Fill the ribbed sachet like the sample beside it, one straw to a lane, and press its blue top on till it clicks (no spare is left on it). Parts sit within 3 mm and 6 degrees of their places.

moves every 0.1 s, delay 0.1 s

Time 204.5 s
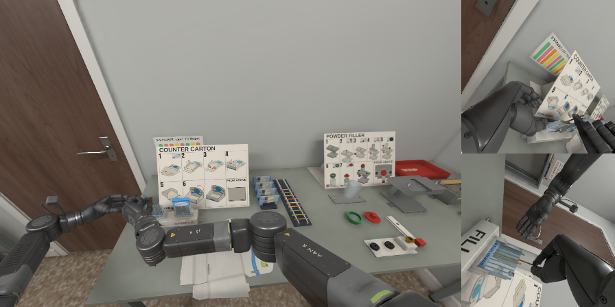C533 R418619347495520598401489498000t515537625i517550625m507544569r490541561l478540555e523602303 L394630350598518510513486402030t515476625i521431626m504431625r488430622l473428609e384609252

R501513498
R501510499
R501504500
hold
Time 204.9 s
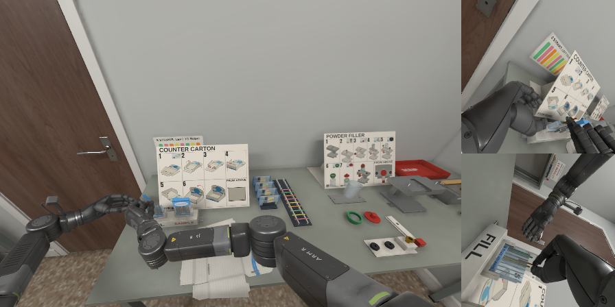C533 R418624347496520598401490498000t515537625i517550625m507544569r490541561l478540555e522604301 L394630350598518510513486402030t515476625i521431626m504431625r488430622l473428609e384609252

hold
hold
Rt500503499i500500501
Rt499500500
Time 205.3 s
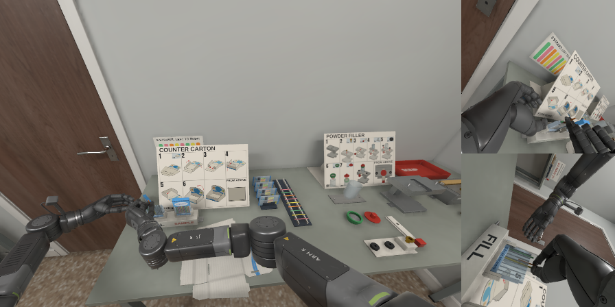C533 R418625347495520598401489498000t515537625i517550625m507544569r490541561l478540555e523604301 L394630350598518510513486402030t515476625i521431626m504431625r488430622l473428609e384609252

Rt500499500i500501500
Rt500498500
R501499499t501497500i500501501
Rt500497500i499502501
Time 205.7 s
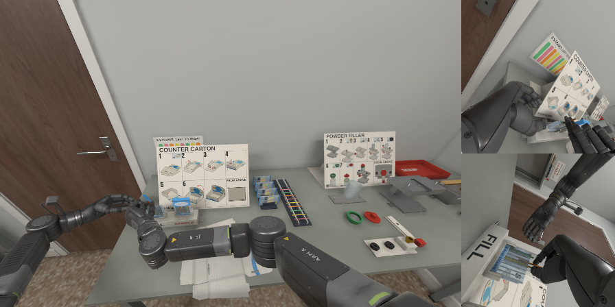C533 R418625347495520598401489498000t515536625i517552626m507544569r490541561l478540555e523604301 L394630350598518510513486402030t515476625i521431626m504431625r488430622l473428609e384609252

Rt500495500i499508500m500500502r500500502l500500501
Rt500498500i499506500m500500504r500499503l500499502
Rt500501500r500499503l501499503
Rt500503500i500501500
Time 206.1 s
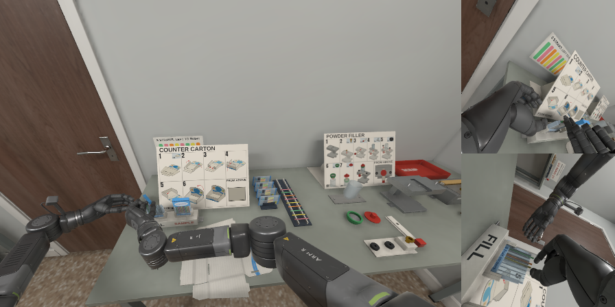C533 R418625347495520598401489498004t515532625i516559626m507544572r490540563l478539557e522604301 L394630350598518510513486402030t515476625i521431626m504431625r488430622l473428609e384609252

R503496497500500501500m499500502r500500502l500500502
R505493493499500502500
R510488492496501505500m500500501l500500501
R515484494491502509500e514500506
